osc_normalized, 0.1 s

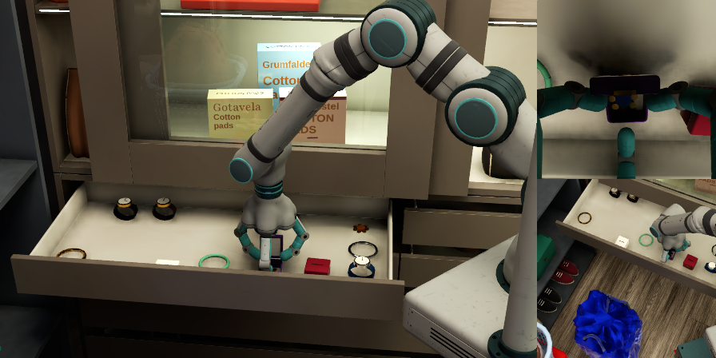R 584 168 31, 0 0 -100, -96 -28 0, 48, tips 0 -34 161, 29 17 161, -29 17 161. Camera -565 1025 1017, 71 -53 -48, -60 -80 -1

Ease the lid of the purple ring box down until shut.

[-0.009, 0.006, 0.069, -0.005, -0.005, -0.026, 0.48, 0.000, 0.000, 0.000, 0.000, 0.000, 0.000, 0.000, 0.000, 0.000]
